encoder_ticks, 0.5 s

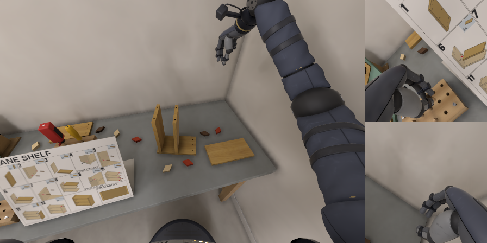R joints 87 22 -45 66 53 -92 16, 696 -168 445, 1 0 -100, 97 25 1, 21, tips 15 29 125, 24 64 125, 6 65 126, -10 40 66, -22 39 60. L joints 111 126 -121 78 110 -48 -53, 217 716 106, 0 0 -100, -100 -8 0, 0, tips 15 -40 124, 24 -56 125, 6 -53 125, -9 -41 64, -21 -39 58. Torso joints 779. Base. Head 0 47. Camera 129 0 670, 68 0 -73, 0 -100 0
3033,2296,1541,2801,2652,997,2228,21,15,29,125,24,64,125,6,65,126,-10,40,66,-22,39,60,3315,3478,676,2935,3303,1499,1441,0,15,-40,124,24,-56,125,6,-53,125,-9,-41,64,-21,-39,58,779,0,0,2048,2048,2583

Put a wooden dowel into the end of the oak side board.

3033,2296,1541,2800,2652,998,2227,21,15,29,125,24,64,125,6,65,126,-10,40,66,-21,39,60,3341,3293,746,2812,3372,1307,1330,0,15,-43,123,23,-55,125,6,-53,125,-10,-40,65,-21,-39,58,779,0,0,2048,2047,2583
